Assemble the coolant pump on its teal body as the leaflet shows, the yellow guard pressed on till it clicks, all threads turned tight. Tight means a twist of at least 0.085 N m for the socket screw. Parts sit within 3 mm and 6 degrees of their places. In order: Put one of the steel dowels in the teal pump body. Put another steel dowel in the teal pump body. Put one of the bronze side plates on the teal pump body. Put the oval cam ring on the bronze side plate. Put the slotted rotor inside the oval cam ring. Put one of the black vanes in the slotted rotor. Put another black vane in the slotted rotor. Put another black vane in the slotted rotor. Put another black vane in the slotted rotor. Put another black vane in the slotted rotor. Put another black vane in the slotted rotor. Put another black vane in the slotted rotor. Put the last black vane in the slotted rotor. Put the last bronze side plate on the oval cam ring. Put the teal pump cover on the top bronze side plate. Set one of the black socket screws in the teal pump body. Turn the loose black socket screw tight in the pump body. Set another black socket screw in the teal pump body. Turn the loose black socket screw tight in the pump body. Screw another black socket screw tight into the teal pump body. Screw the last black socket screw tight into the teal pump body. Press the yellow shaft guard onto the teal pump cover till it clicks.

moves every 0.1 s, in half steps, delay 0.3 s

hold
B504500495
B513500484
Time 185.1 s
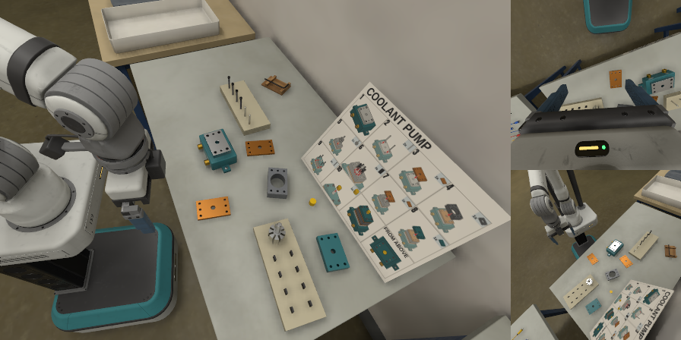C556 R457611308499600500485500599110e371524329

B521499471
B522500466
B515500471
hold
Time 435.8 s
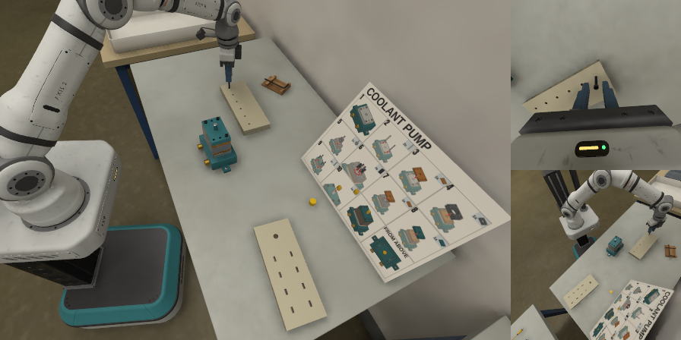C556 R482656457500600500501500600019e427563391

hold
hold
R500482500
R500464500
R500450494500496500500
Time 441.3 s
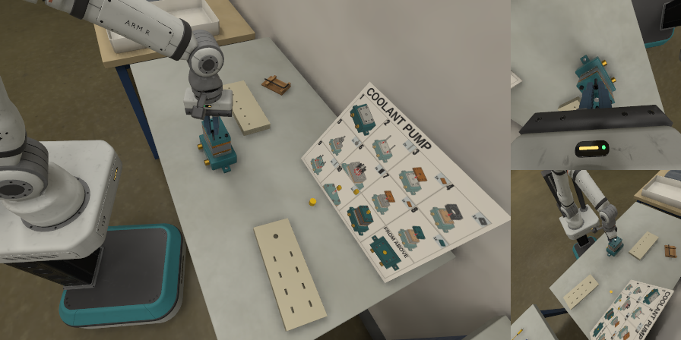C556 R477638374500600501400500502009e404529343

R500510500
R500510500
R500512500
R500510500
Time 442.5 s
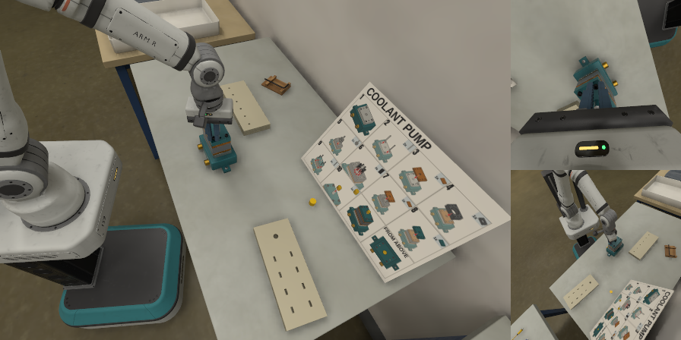C556 R477644374500600501400500502009e408531344

R498504500500608502500
R498504500502610502500
R498504500502610502500
R496504500502610502500
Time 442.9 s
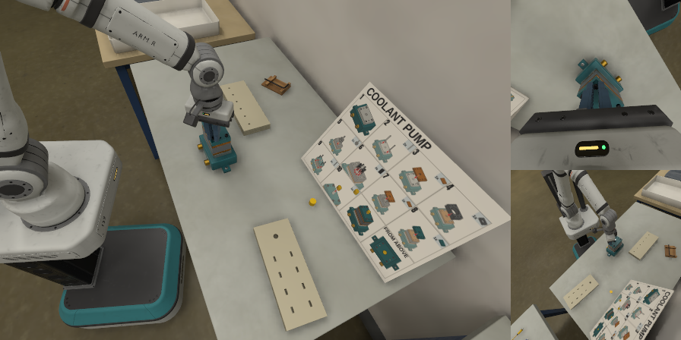C556 R477644374501600500406500534009e407531344

R496502500500610502500
R496502500502604502500
R496502500502566502500
hold
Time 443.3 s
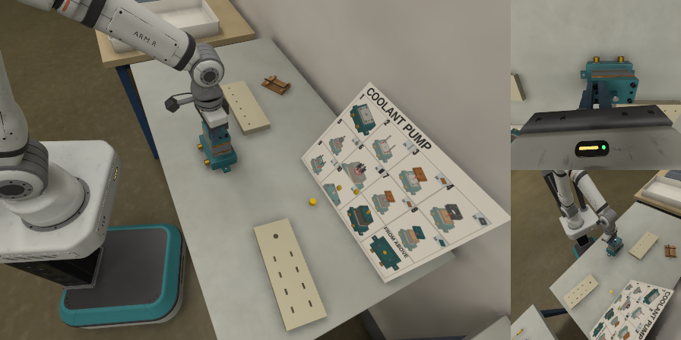C556 R477644374501600500461500592009e407531344

hold
hold
R500500500500500500500
hold
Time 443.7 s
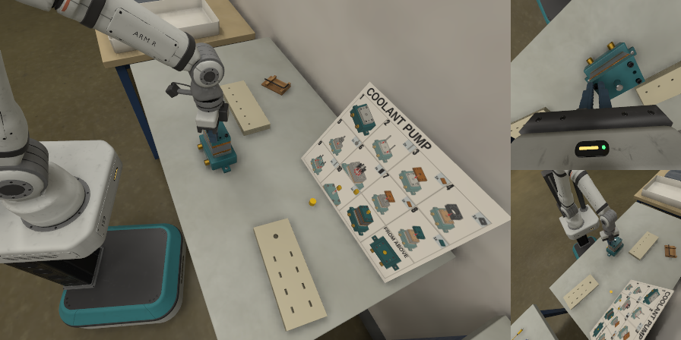C556 R477644374501600500509500600009e407531344

hold
hold
R500500500500500500510
R500500500500500500504
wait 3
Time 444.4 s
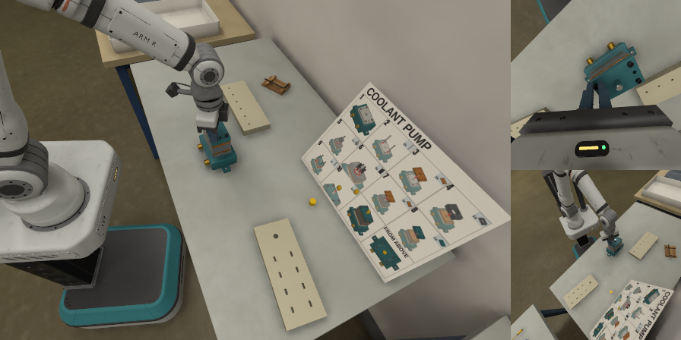C556 R477644374501600500509500600013e408531344

hold
R500500502
R500504508
R496506512
R488504514
R484502508
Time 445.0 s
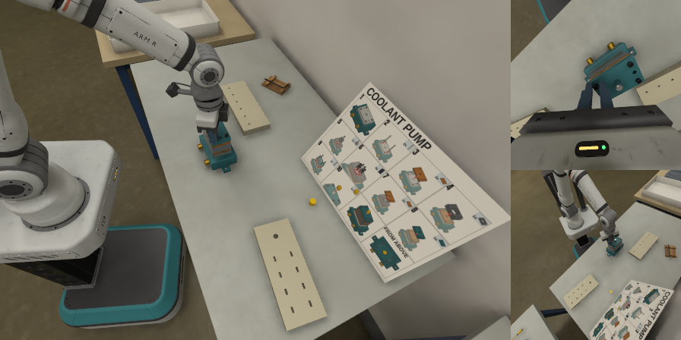C556 R477644374501600500509500600013e408531344

R488500492
R500500480
R520500480
R532500492
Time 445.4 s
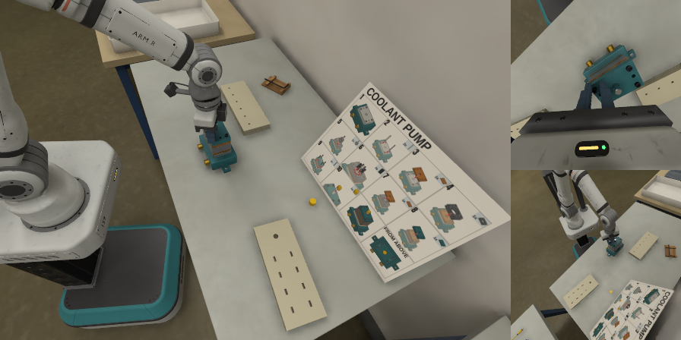C556 R475645374501600500509500600014e407530344

R526500508
R506500520
R482500520
R468500510500502500500
